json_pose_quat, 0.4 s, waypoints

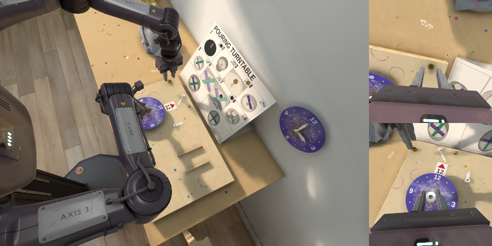R 448 103 83, 52 21 -83, 39 -92 0, 25. L 609 232 65, 0 0 -100, 99 13 0, 31. Base. Camera 390 -301 767, 24 36 -90, 91 -42 7
{"right": {"position": [0.448, 0.103, 0.083], "rotation": [0.056, -0.937, -0.190, -0.286], "gripper": 0.025}, "left": {"position": [0.609, 0.232, 0.065], "rotation": [0.000, -0.660, -0.751, 0.002], "gripper": 0.031}, "base": [0.000, 0.000, 0.000]}

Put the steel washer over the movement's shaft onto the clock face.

{"right": {"position": [0.448, 0.102, 0.078], "gripper": 0.024}, "left": {"position": [0.609, 0.231, 0.065], "rotation": [0.001, -0.660, -0.751, 0.001]}}
